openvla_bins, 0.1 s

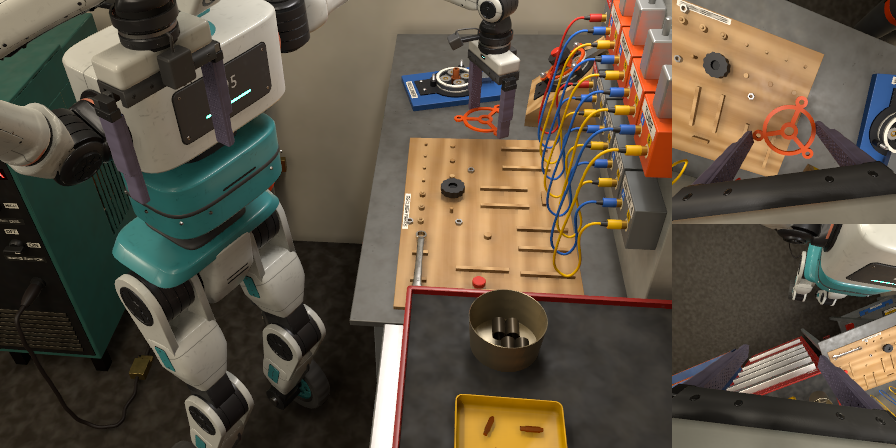R -187 -76 866, 7 75 66, 63 -55 55, 128. L 330 -231 1534, 7 75 66, -34 -60 72, 114. Base. Camera 954, -7 -75 -66

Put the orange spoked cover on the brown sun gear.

128 128 128 128 128 128 255 126 116 143 128 124 125 204 128 128 128
